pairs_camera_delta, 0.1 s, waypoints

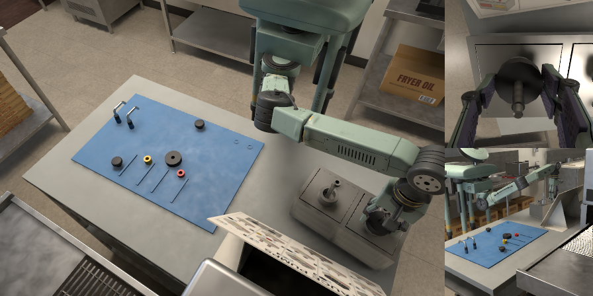R 393 183 733, 5 59 81, -77 -49 40, 57. Base. Camera 1774, -5 -59 -81

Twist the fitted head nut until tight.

position x=+0 y=+0 z=+1 rotation rx=+1.9 ry=+21.3 rz=+29.4 grip=-10 | base forward=+0 left=+1 turn_left=+0.0
